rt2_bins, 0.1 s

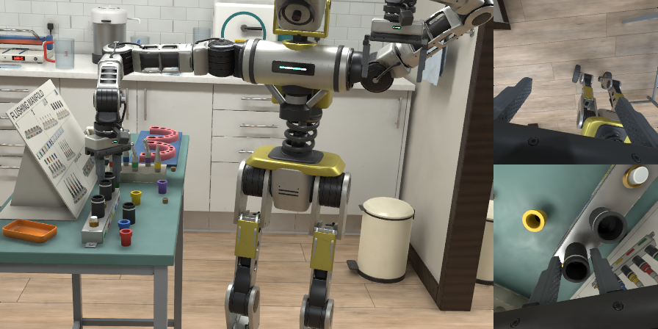R 403 -406 65, 0 0 -100, 91 -41 0, 38. L 338 272 389, 0 0 -100, 0 -100 0, 110. Base. Camera 1832 334 626, -92 -24 -30, -27 96 5

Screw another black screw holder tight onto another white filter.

0 128 128 128 128 128 152 254 128 128 128 128 128 128 0 128 128 128
